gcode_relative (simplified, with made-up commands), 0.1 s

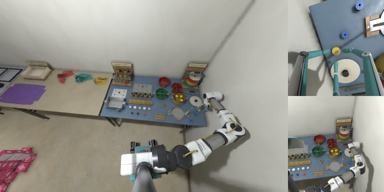R 465 -712 53, 0 -3 -100, 81 59 -2, 49, tips 0 -31 200, 27 15 199, -27 15 199. Base. Head -4 59. Camera 58 -18 1104, 51 -3 -86, -7 -100 -1

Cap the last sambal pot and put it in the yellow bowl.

G91 G1 X0.2 Y0.3 Z-2.9 A0.0 B0.0 C0.0 S48.8
